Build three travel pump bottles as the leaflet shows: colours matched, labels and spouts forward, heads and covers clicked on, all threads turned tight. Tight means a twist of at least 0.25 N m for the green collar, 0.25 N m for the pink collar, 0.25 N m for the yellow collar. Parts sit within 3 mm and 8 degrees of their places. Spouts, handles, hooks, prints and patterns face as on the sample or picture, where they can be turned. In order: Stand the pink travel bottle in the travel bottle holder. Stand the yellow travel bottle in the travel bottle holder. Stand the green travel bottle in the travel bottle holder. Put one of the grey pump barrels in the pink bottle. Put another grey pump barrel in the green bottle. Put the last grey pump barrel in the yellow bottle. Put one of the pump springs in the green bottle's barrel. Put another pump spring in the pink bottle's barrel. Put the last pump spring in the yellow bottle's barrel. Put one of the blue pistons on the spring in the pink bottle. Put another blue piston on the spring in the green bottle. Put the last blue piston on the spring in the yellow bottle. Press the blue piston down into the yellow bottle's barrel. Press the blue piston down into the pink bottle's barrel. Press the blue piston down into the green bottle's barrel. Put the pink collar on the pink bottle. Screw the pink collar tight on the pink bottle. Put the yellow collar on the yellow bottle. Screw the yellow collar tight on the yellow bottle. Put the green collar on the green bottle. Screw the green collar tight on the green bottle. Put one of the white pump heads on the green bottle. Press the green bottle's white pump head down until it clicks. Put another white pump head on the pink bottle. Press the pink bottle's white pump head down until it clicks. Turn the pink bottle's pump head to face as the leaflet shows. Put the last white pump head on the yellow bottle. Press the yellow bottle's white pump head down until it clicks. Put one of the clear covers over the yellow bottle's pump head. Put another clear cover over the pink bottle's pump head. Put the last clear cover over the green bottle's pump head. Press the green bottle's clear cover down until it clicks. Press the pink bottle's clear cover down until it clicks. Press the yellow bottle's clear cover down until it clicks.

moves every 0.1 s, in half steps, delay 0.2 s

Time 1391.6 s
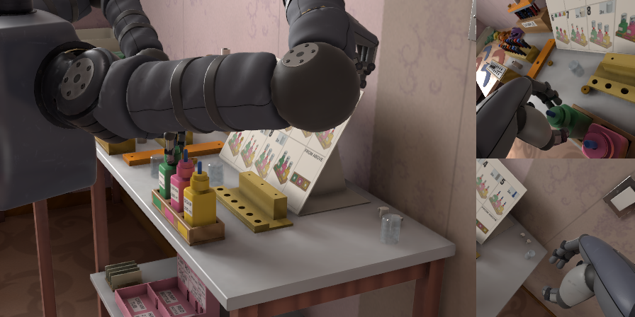C520 R540566523500600500578500562037t515521625i524573625m506573625r490540566l479539560e520543430 L467616584500600499489499401038t515480625i524427625m506427625r490460566l478461560e427537622

L498500500502500500500
hold
L500500500
hold
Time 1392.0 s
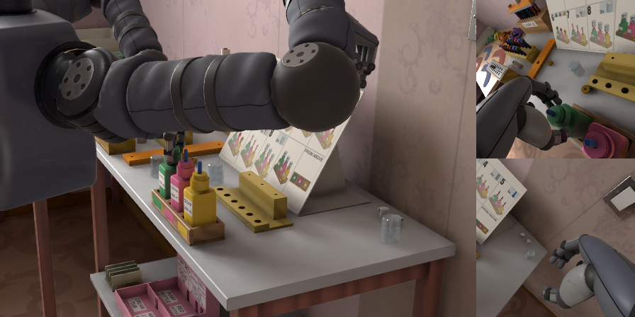C520 R540566523500600500578500562037t515521625i524573625m506573625r490540566l479539560e520543430 L467616584500600500488500401038t515480625i524427625m506427625r490460566l478461560e428538622

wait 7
L500500500498500500500
L502498500
hold
hold
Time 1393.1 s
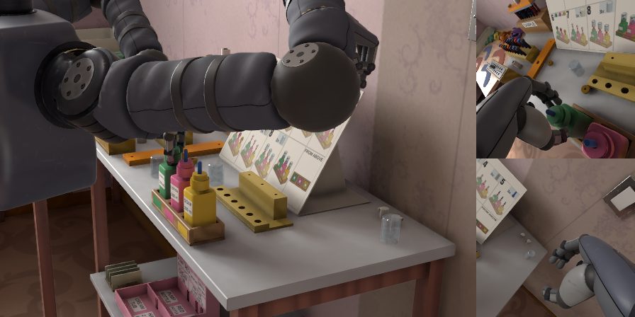C520 R540566523500600500578500562037t515521625i524573625m506573625r490540566l479539560e520543430 L467616584500600500489500401038t515480625i524427625m506427625r490460566l478461560e428538622

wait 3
L499500502
L499500502502502500500
hold
L498500500500500500500
